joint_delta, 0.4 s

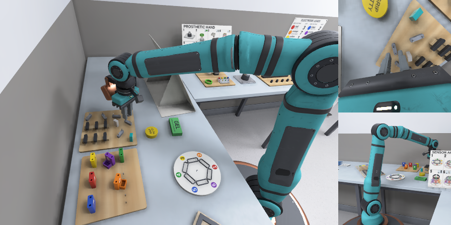R joints 47 8 103 0 69 10, 506 -483 843, 0 0 -100, 84 54 0, 21. Camera 639 74 1353, -40 -65 -65, -89 44 10

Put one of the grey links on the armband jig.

R500502499500499500500
